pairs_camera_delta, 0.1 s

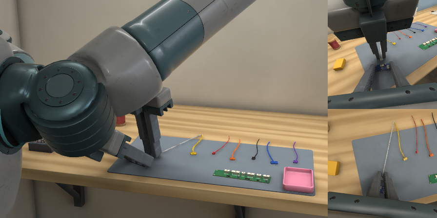R -26 96 1146, 15 86 49, 81 18 -56, 11. L -59 109 1107, 53 36 77, 76 20 -62, 49. Camera 456, 0 -95 -30

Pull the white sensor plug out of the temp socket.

R: position x=+2 y=+0 z=+4 grip=-4 | L: position x=+0 y=+0 z=+0 grip=-9
